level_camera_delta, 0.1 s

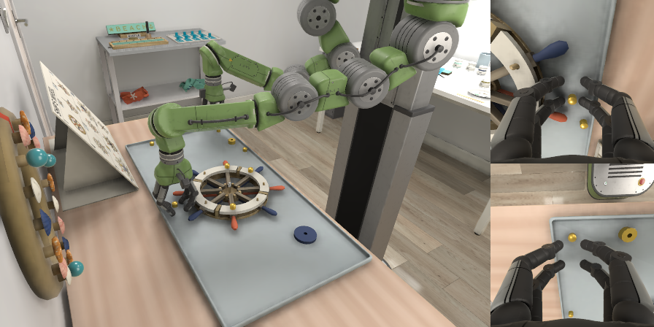R -104 576 1203, 0 100 0, 49 0 -87, 25, tips 18 -21 147, 18 21 147, -18 20 147, -18 -20 147. L -171 609 738, 0 100 0, -87 0 -50, 23, tips 19 19 146, 18 -20 147, -18 -19 146, -18 19 146. Base. Camera 630, 1 54 84, 100 -3 0

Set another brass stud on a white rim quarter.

R500500500500500500499t500500500m500500500r500500500 L500501500500500500491t500496500i500505500m500505500r500496500 B500500500
